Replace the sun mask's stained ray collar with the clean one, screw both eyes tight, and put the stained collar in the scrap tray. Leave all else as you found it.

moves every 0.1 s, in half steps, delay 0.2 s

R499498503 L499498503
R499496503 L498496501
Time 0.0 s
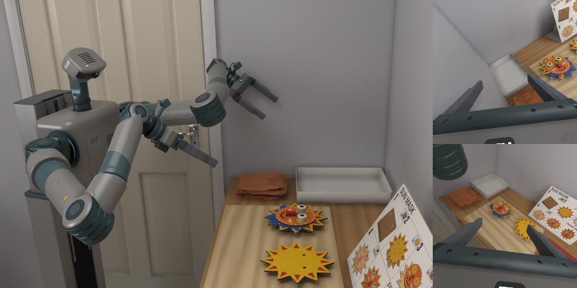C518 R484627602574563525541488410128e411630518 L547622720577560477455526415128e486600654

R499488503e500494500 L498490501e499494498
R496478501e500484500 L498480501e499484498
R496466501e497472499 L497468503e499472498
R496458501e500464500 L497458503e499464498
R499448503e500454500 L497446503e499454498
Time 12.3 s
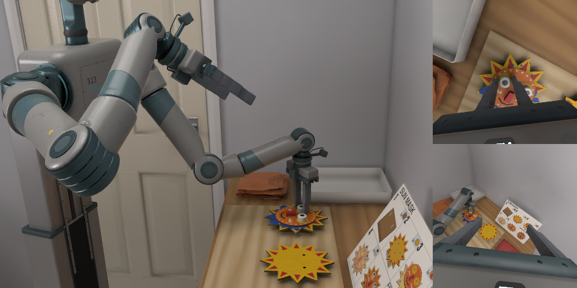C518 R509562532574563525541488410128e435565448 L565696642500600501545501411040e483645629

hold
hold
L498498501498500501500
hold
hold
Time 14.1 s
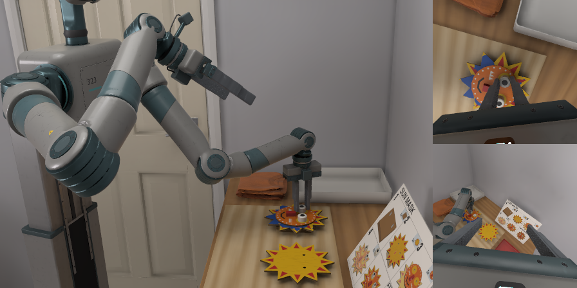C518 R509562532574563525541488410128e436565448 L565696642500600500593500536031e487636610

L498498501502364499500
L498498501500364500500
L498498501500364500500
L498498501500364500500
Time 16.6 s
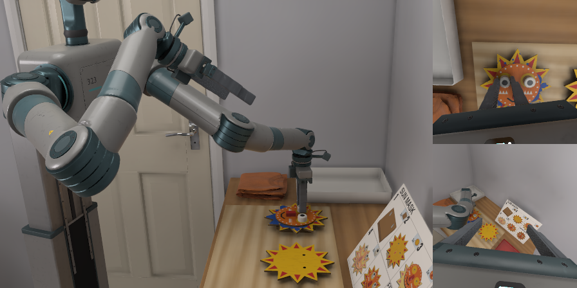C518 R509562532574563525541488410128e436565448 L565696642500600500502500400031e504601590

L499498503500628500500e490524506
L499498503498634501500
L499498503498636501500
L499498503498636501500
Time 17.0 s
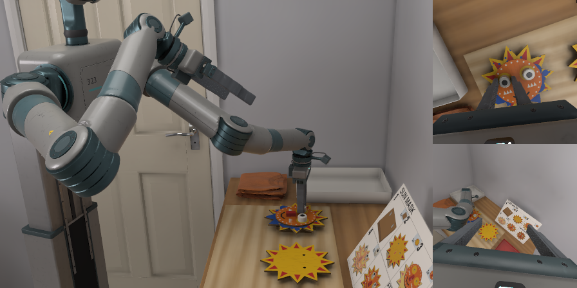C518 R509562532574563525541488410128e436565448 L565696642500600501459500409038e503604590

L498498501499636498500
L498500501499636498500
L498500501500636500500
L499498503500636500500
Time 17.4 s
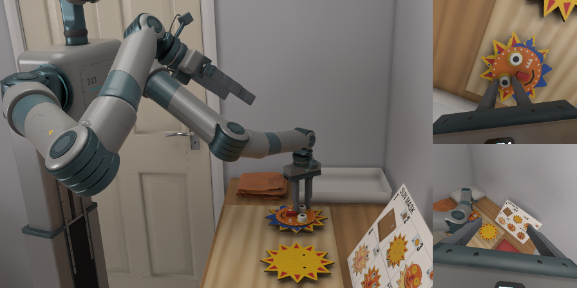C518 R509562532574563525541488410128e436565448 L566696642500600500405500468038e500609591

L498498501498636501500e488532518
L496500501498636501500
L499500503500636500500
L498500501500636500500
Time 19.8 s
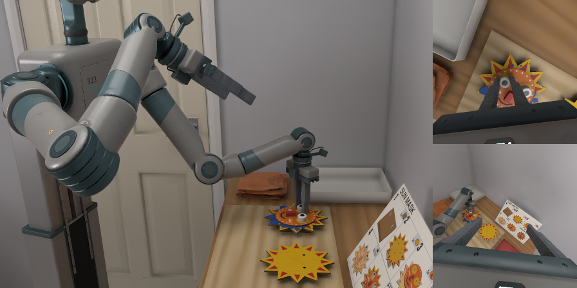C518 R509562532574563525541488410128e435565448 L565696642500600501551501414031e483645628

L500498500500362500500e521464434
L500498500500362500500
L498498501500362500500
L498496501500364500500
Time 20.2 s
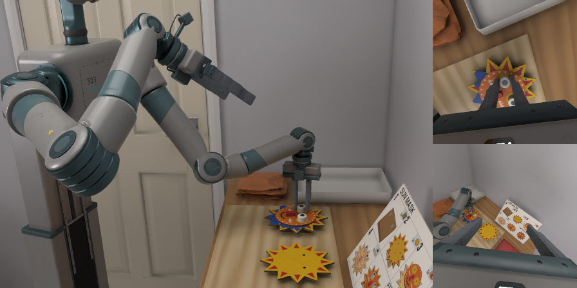C518 R509562532574563525541488410128e435565448 L565696642500600500597500474031e485640616

L498496501500364500500e521456449
L498496501500364500500
L498496501500364500500
L498496501500364500500
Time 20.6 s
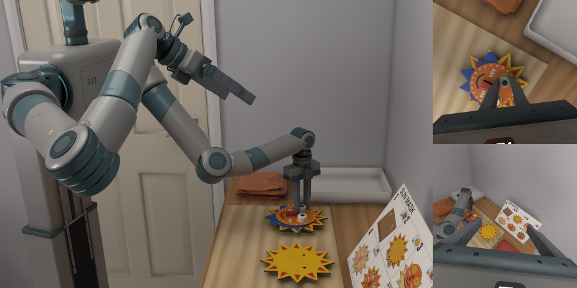C518 R509562532574563525541488410128e436565448 L565696642500600500584500555031e488633607

L498496501500364500500
L498496501500364500500e524452469
L498498501501364502500
L498498501501364502500
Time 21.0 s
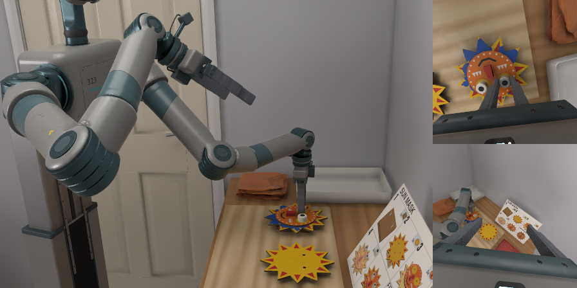C518 R509562532574563525541488410128e436565448 L565696642500600500516500599031e492626600

L498498501500364500500
L500498500500364500500
L500496500500362500500
L498496501500364500500
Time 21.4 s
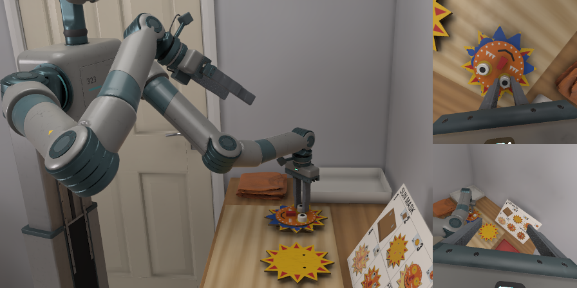C518 R509562532574563525541488410128e435565448 L565696642500600500438500578031e495619595

L498498501500364500500e523460487
L498496501500364500500
L498496501500362500500
L498496501500364500500
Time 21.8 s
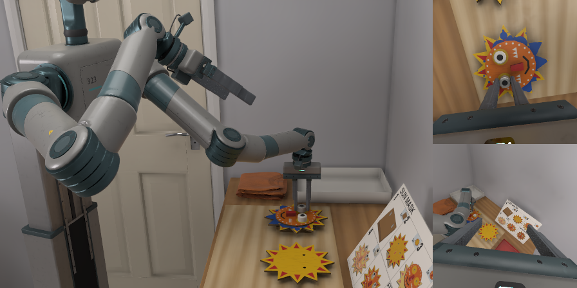C518 R509562532574563525541488410128e435565448 L565696642500600500400500506031e499612592

L498496501499364498500
L498496501499364498500
L498498501500364500500
L498498501500370500500e519466499
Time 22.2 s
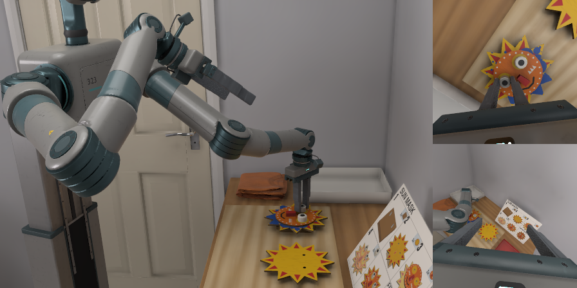C518 R509562532574563525541488410128e436565448 L565696642500600501428500430031e502606590

L498498501500410500500
L498498501500454500500
hold
hold
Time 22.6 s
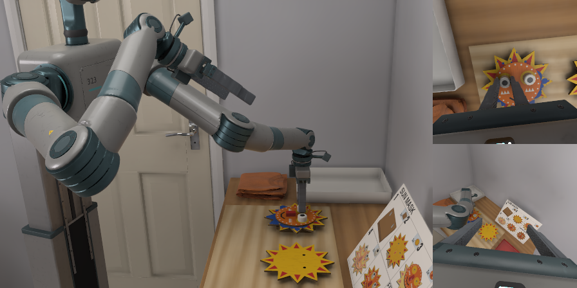C518 R509562532574563525541488410128e436565448 L565696642500600500496500400031e505600589

hold
L498496501500546500510
L498496501500592500507
L498498501500628500500
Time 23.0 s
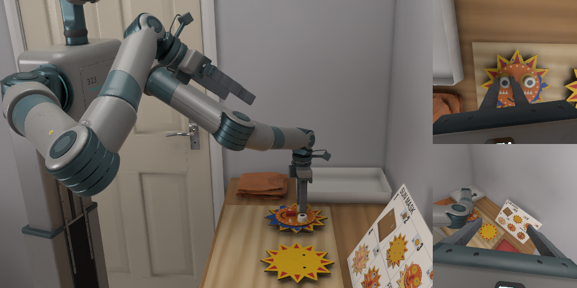C518 R509562532574563525541488410128e436565448 L565696642500600500502500400031e505600590

L499500503500636500500
L498500501497636499500
L499500503498636501500
L499498503500636500500
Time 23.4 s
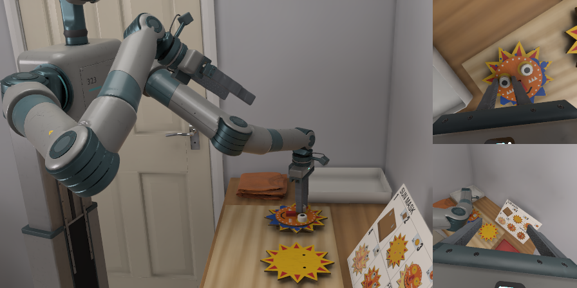C518 R509562532574563525541488410128e435565448 L566696642500600501442500419038e503604590

L499498503500636500500e487530511
L496498501500636500500
L498498501498636501500
L498500501498636501500
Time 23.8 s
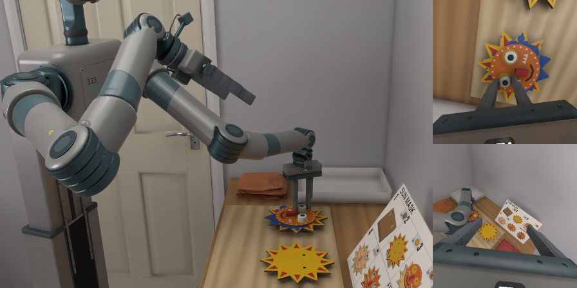C518 R509562532574563525541488410128e436565448 L565696642500600501401500489038e499611591

L499500503498636501500
L499500503499636498500
L499498503499636498500e483536522
L498498501500636500500
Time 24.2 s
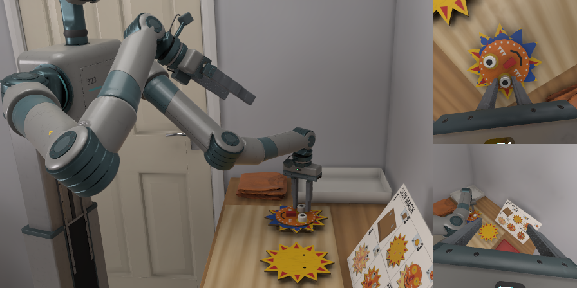C518 R509562532574563525541488410128e436565448 L566696642500600500425500566038e496617594

L498498501500636500500
L496500501500636500500
L499500503498636501500
L499498503498636501500e487536537
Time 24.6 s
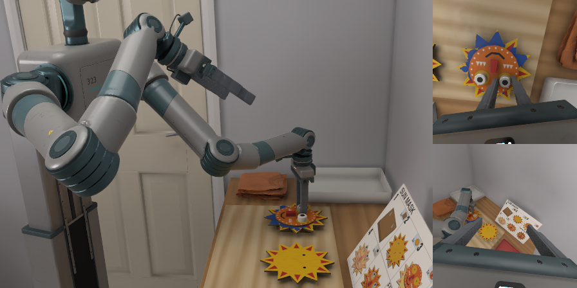C518 R509562532574563525541488410128e435565448 L565696642500600501509499600038e492626599

L499498503500636500500
L498498501500636500500
L498500501500636500500
L498500501498636501500e486536553
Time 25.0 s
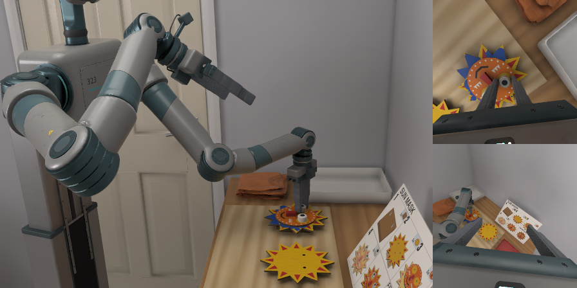C518 R509562532574563525541488410128e435565448 L566696642500600500573500568038e490631604

L498500501498636501500
L498498501497636499500
L499498503497636499500e488530563
L499498503497636499500
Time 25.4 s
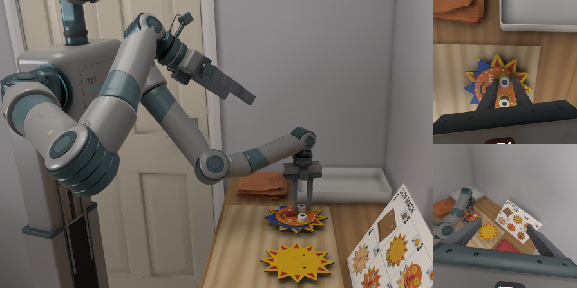C518 R509562532574563525541488410128e435565448 L566696642500600501600500492038e486638613

L498498501498628501500
L496500501498590501500e498516544
L498500501498538501486
L498498501497466499500
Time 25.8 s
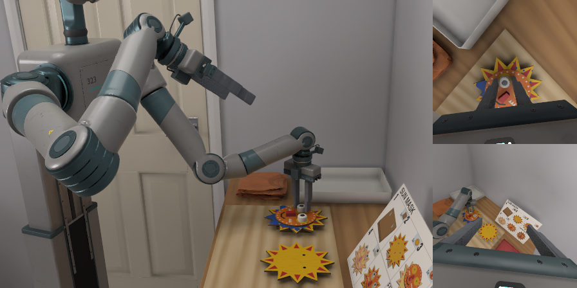C518 R509562532574563525541488410128e435565448 L566696642500600501562501421038e484644625

L498496501499410498500
L500496500500376500500e514470437
L500496500500366500500
L498498501500364500500
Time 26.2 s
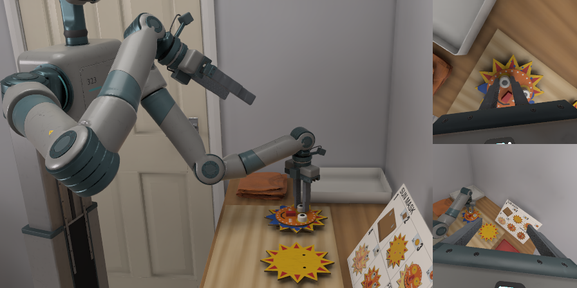C518 R509562532574563525541488410128e436565448 L565696642500600500564500424031e484644624

L498496501502364499500e519460439
L498496501502364499500
L498496501500364500500
L498498501500364500500e524456452
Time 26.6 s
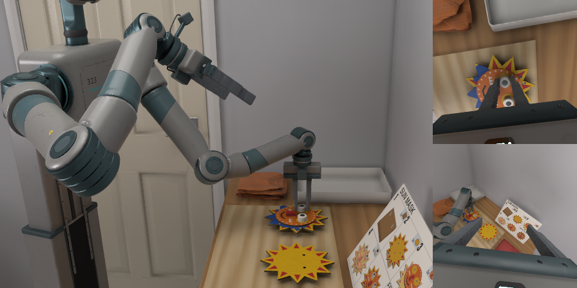C518 R509562532574563525541488410128e436565448 L566696642500600500600500495031e486638613

L498498501500364500500
L498498501500364500500
L498496501500364500500
L498496501500364500500
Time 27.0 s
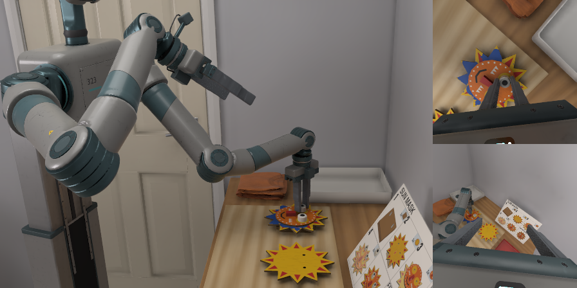C518 R509562532574563525541488410128e436565448 L566696642500600500571500571031e490631604

L498496501500364500500e525454471
L498496501500364500500
L498496501500364500500
L498496501500364500500
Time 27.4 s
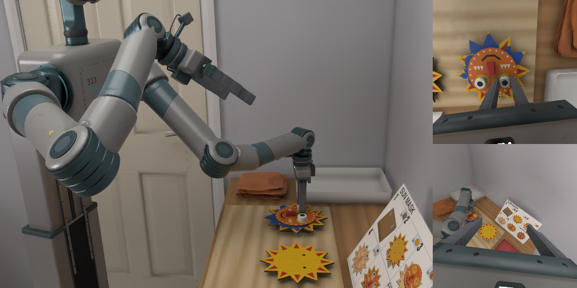C518 R509562532574563525541488410128e436565448 L565696642500600500495500600031e493624598

L498498501500364500500
L498498501500364500500
L498498501500364500500
L498496501498364501500e524458491
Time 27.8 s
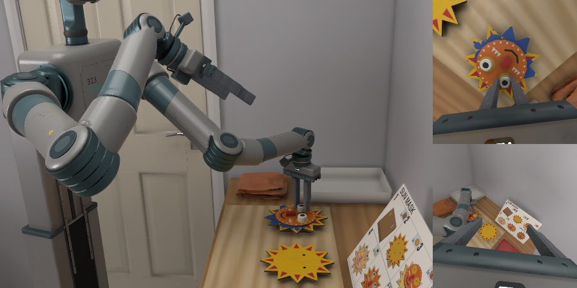C518 R509562532574563525541488410128e436565448 L565696642500600500423500563031e496616593

L500496500498364501500
L500496500500362500500
L498496501500364500500
L498496501500364500500
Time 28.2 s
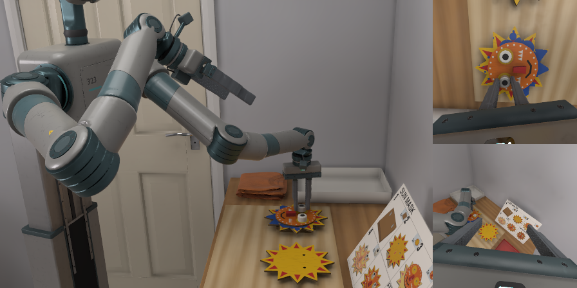C518 R509562532574563525541488410128e435565448 L565696642500600500401500485031e500610591

L498496501500364500500
L498496501500364500500
L498496501500370500500e519466499
L498498501500410500500
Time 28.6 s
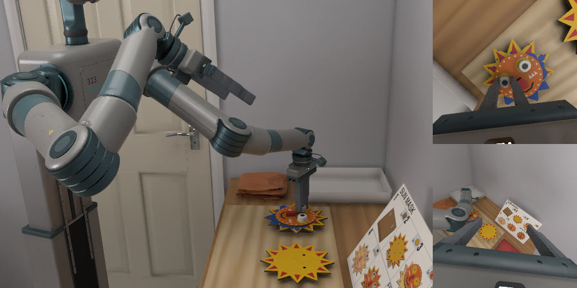C518 R509562532574563525541488410128e435565448 L565696642500600500444500417031e503604590

L498498501500454500500
hold
hold
hold
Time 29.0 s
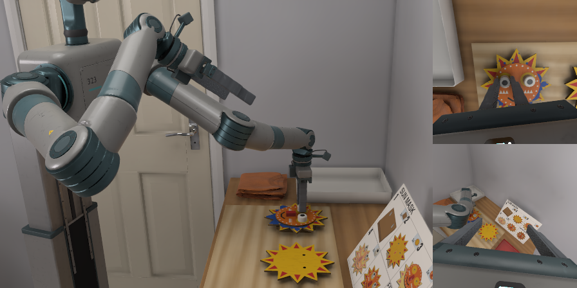C518 R509562532574563525541488410128e435565448 L565696642500600500501500400031e505600589

L498496501500546500510
L498496501500592500507
L498498501498626501500
L499500503498634501500
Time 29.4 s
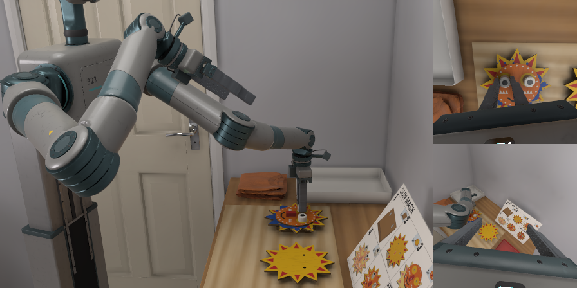C518 R509562532574563525541488410128e435565448 L565696642500600500496500400031e505600589

L499500503498636501500
L497500503500638500500
L498498501499638498500e486530508
L498498501499636498500
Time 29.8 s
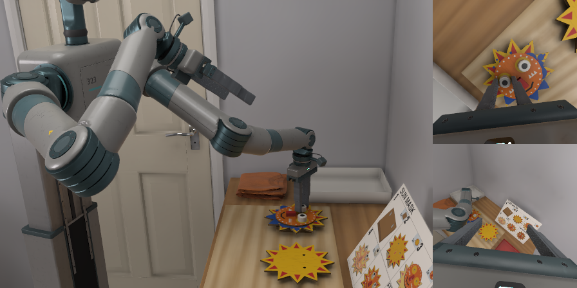C518 R509562532574563525541488410128e435565448 L565695642499600500426500432038e502606590

L498498501500636500500
L498500501500636500500
L499500503498636501500
L499498503498636501500
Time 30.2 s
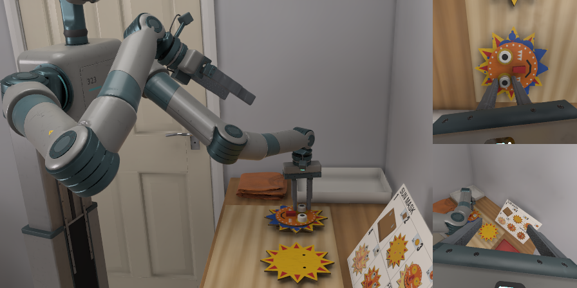C518 R509562532574563525541488410128e435565448 L565695642500600500400500509038e499611591

L499498503498636501500e486534520
L498500501500636500500
L498498501500636500500
L498498501500636500500
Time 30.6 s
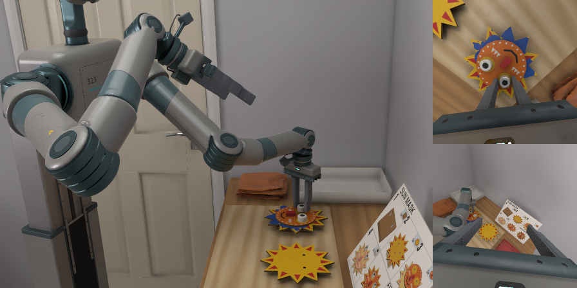C518 R509562532574563525541488410128e435565448 L565695642500600500440500580038e496618595

L499498503500636500500
L499500503498636501500e485536534
L498500501498636501500
L498498501497636499500
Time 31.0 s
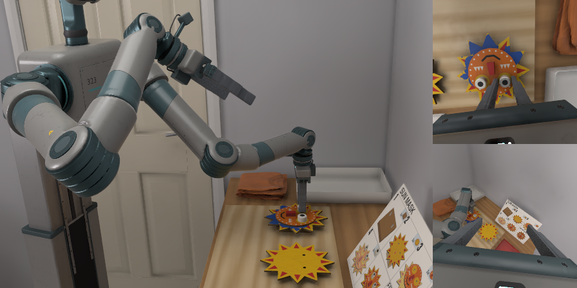C518 R509562532574563525541488410128e436565448 L566695642500600501519499598038e492625599

L496500501497636499500
L498498501499636498500e484538547
L499500503500636500500
L498498501500636500500
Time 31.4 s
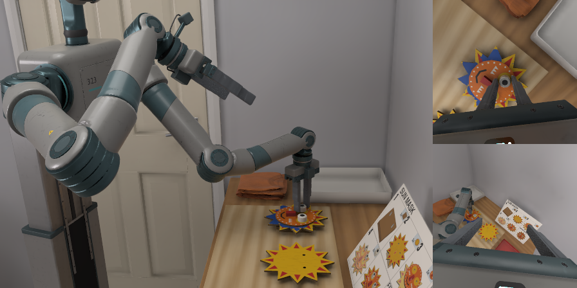C518 R509562532574563525541488410128e436565448 L565695642500600500586500552038e489632605

L497500503498636501500e488534558
L498498501498636501500
L499498503497636499500
L498498501497628499500e492526563
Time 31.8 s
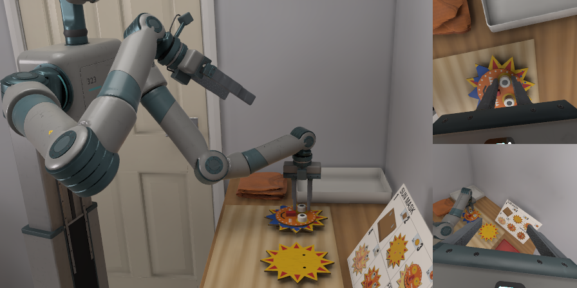C518 R509562532574563525541488410128e435565448 L565695642500600501596501471038e486639615

L497500503498590501500
L498500501498538501486
L500498500497466499500
L499498498499410498500e512478453
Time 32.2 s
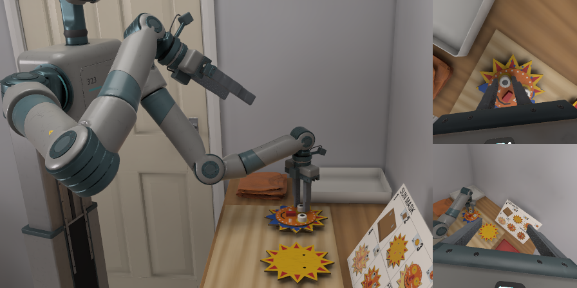C518 R509562532574563525541488410128e435565448 L565695642500600501550501413038e484644625

L500498500499376498500
L500498500500366500500
L498498501500364500493e520462436
L498498501500362500500
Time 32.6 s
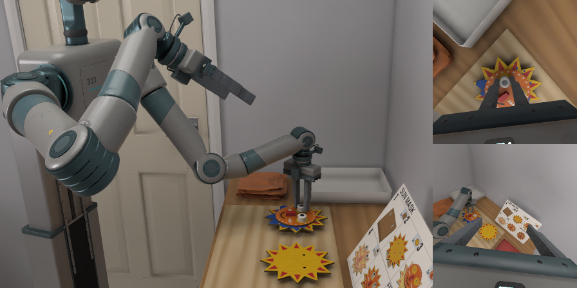C518 R509562532574563525541488410128e436565448 L565695642500600500578500438031e485642620

L498498501500362500500
L498498501500362500500
L498498501502364499500e522456451
L498498501502364499500
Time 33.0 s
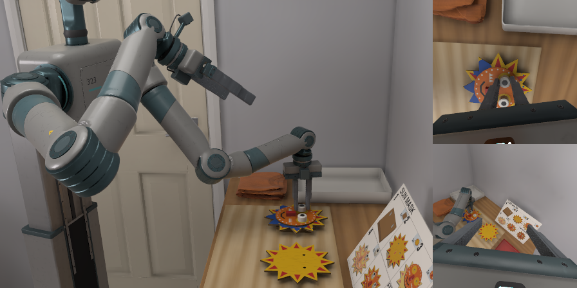C518 R509562532574563525541488410128e436565448 L566695642500600500599500516031e488635609

L498498501500364500500
L498498501500364500500
L498498501500364500500
L498498501500364500500e523454470
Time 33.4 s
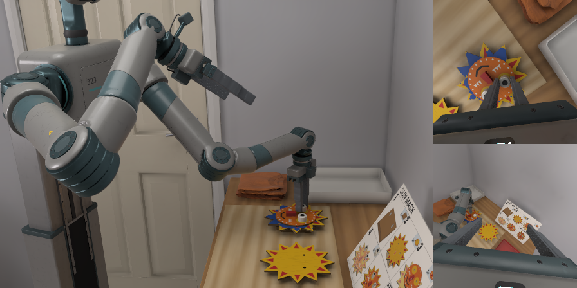C518 R509562532574563525541488410128e436565448 L566695642500600500554500584031e491628602

L498498501500364500500
L498498501500364500500
L498498501500364500500
L498498501500364500500
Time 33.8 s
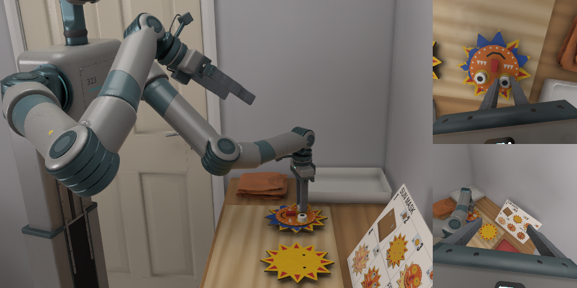C518 R509562532574563525541488410128e436565448 L565695642500600500474500597031e495621596

L498498501500364500500
L498498501500364500500
L498498501500362500500e524458489
L498498501500362500500
